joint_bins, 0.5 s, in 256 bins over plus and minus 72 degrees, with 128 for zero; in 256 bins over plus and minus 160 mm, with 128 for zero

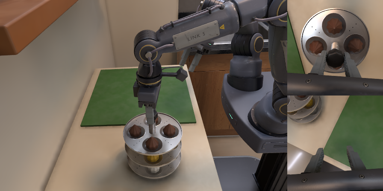R joints -34 10 13 116 -33 45 35, 367 10 242, 40 23 -88, 49 -87 -1, 48. L joints -21 28 -29 80 -7 74 167, 508 266 215, 0 0 -100, 17 99 0, 34. Torso joints 534. Base. Camera 496 783 659, 5 -81 -58, -100 -2 -6

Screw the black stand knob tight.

128 128 128 128 128 128 128 112 141 125 148 128 118 128 33 0 128 128 128 128
